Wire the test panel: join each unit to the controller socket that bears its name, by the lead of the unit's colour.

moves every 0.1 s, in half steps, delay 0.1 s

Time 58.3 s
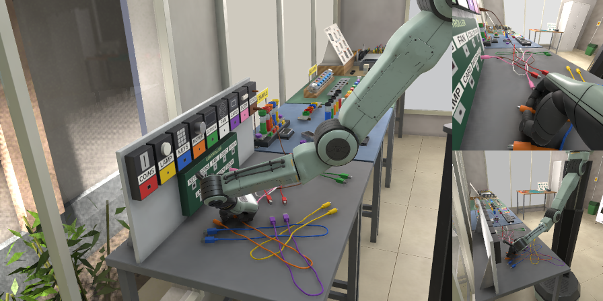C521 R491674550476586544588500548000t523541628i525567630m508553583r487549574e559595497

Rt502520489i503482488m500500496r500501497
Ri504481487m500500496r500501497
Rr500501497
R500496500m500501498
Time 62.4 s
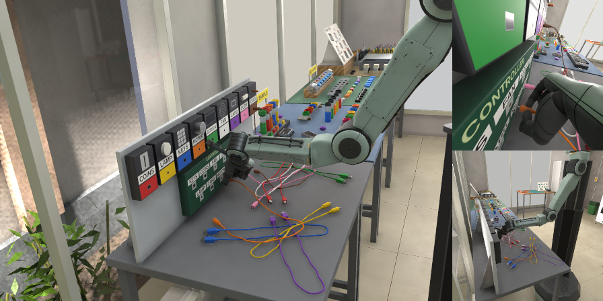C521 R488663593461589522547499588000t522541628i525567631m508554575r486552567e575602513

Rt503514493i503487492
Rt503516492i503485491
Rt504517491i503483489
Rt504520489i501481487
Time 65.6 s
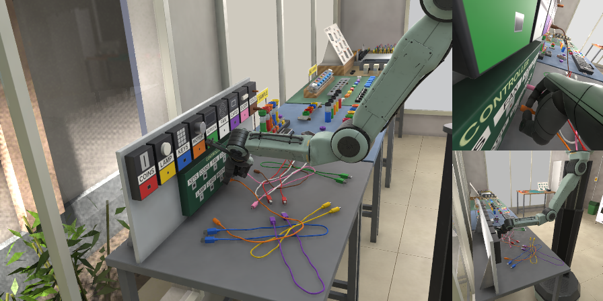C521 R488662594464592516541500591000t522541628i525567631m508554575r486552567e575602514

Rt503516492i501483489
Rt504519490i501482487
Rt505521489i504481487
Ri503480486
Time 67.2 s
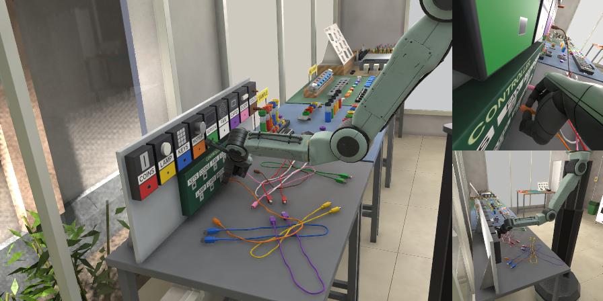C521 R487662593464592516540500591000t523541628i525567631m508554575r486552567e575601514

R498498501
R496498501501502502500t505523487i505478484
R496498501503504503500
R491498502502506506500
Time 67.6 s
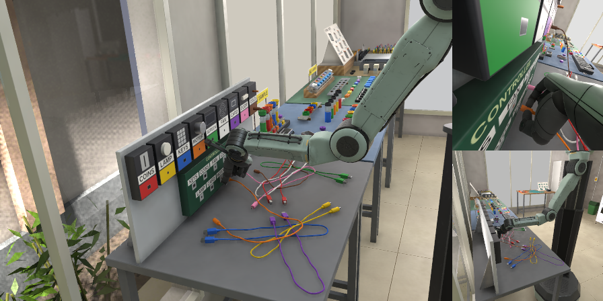C521 R487662593463591517542499591000t523542628i525567631m508554575r486552567e574601514

R487498503502508506500t505523486
R483496504502508506500
R479496507502506506500
R478494508
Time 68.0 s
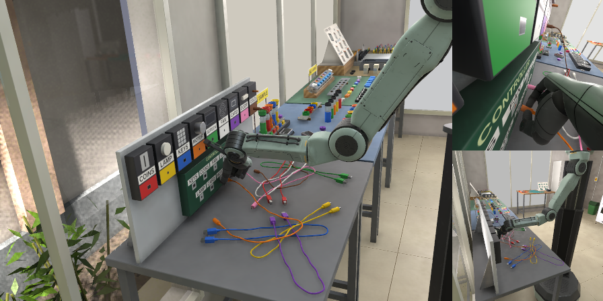C521 R486662593461590520546500589000t522542628i525567631m508554575r486552567e573601514

R479496507501502502500
R479496507t504523486
hold
hold
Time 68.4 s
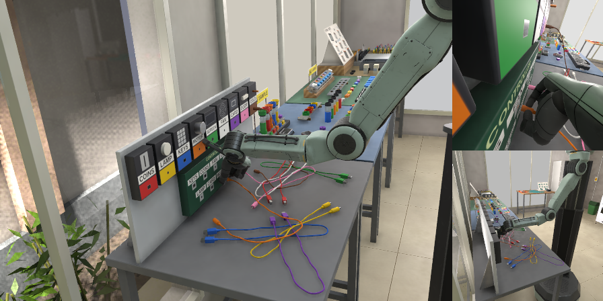C521 R485662594461589522547500588000t521542628i524567631m508554575r486552567e572600515

hold
R485496504
R488496502t504519490i504480487
R494498502t503515492i503484490
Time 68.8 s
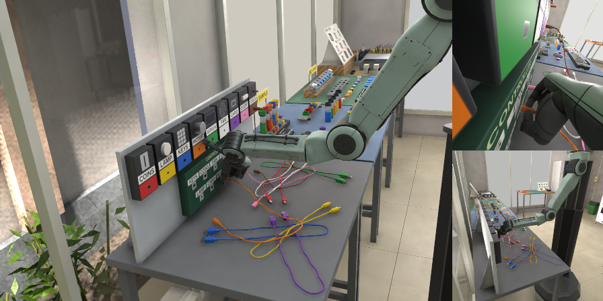C521 R485662594461589522547500588000t521542628i524567631m508554575r486552567e572600514

R501498502t503511494i503487492
R503498500t502509495i501489493
R504498499t501508496i499491494
R504498499t501506497i499493496
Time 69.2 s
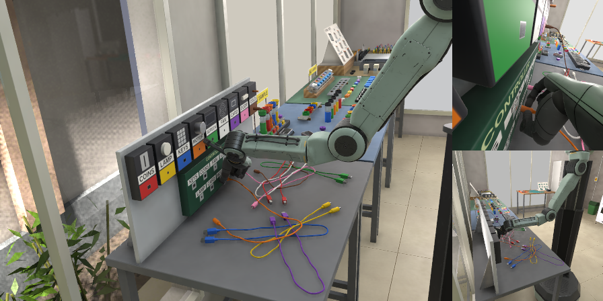C521 R485662594460589521547500588000t521541628i525567631m508554575r486552567e573601514

Rt501505498i501495497
hold
Rt501506497i501494496
hold
Rt501504498i501496498
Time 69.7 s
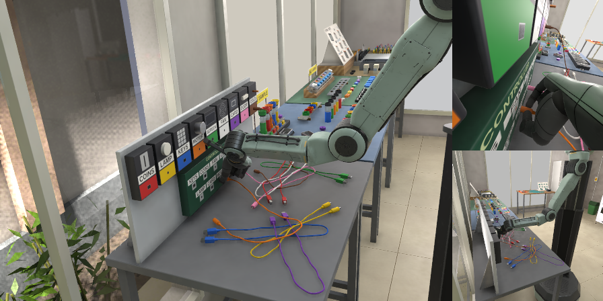C521 R486661594460589521547500588001t522541628i525567631m508554575r486552567e573601514

Rt500501500i500499500
Rt500499500i500501500
hold
Rt500499500i500501500
Rt500499500i500502500
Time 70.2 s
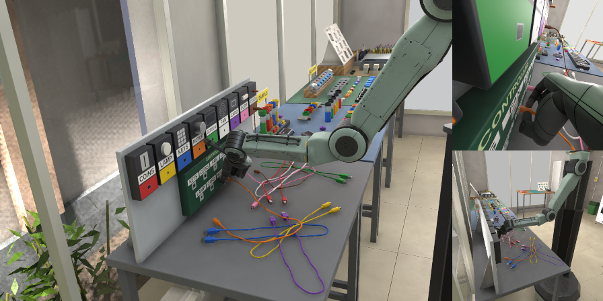C521 R486661594460589522547500588003t522539629i525568631m508554575r486552567e574601514

Rt500496500i500504500
Rt500492501i499509499m500499505r500498505
Rt500494500m500499507r500498506
Rt500499500m500501508r500499506
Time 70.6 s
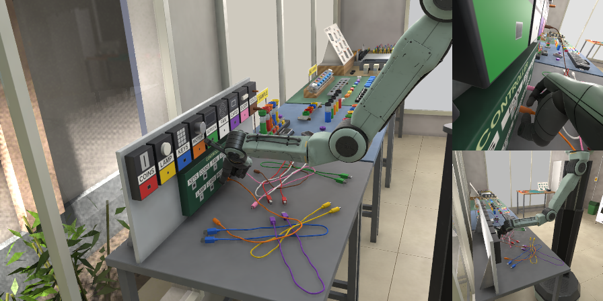C521 R486661594460589522547500588013t522532629i524576630m508553580r487550571e574601514

Rt500503499m500500507r500499507
Rt500503500m500499506r500499506
R502498499m500499504
R506496498m500500503r500500502
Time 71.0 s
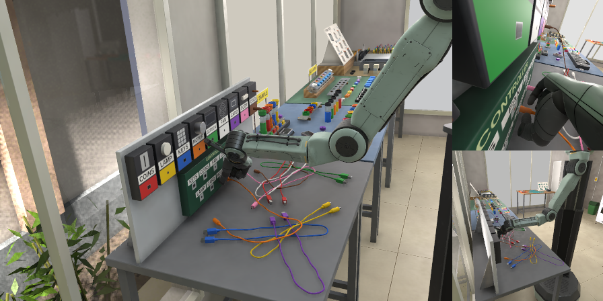C521 R486661594460589522547500588011t522535629i524577630m508552588r487549578e574601514

R513490494
R527478488
R540468488500502500500
R556460498501506502500
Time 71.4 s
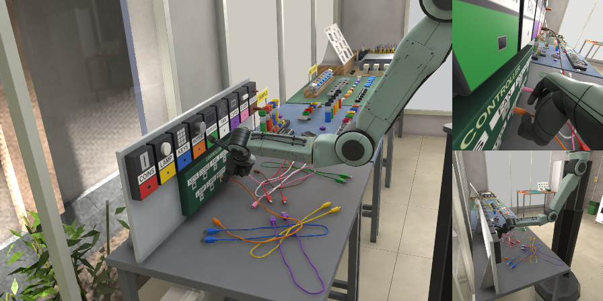C521 R492657592460589522548500588010t522535629i524577630m508553590r487549579e580604511

R569454511501510502500
R581454526501514502500
R587456540501516502500
R588460550501518502500
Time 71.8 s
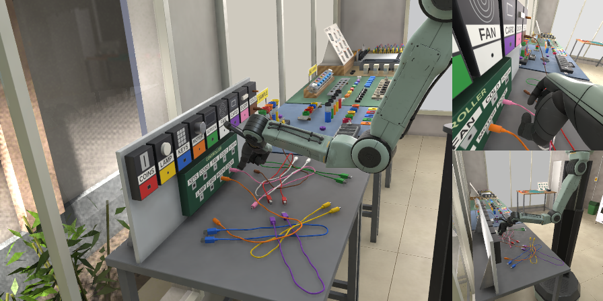C521 R506648596461588526555500584010t522535629i524577630m508553590r487549579e587608509

R577470559501520502500
R554488569503520500500
R530514571503520500500
R508550563503520500500
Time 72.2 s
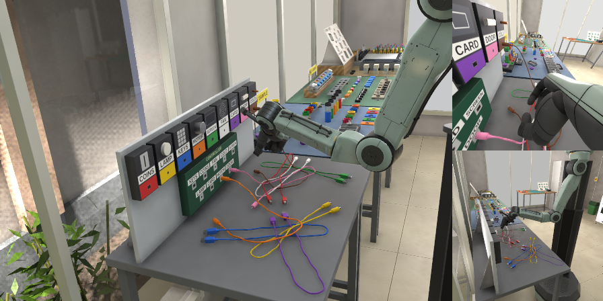C521 R522644611464587533567500574010t522535629i524577630m508553590r487549579e590608514

R497576549503518500500
R491584533501516502500
R494578521501512502500
R498556510503508500500
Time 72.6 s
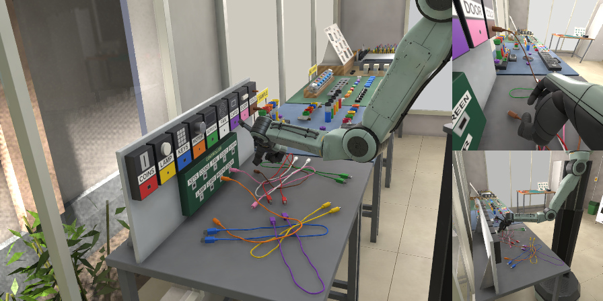C521 R521661620468587537575500566010t522535629i524577630m508553590r487549579e584604520

R498532504
R498514501
hold
hold
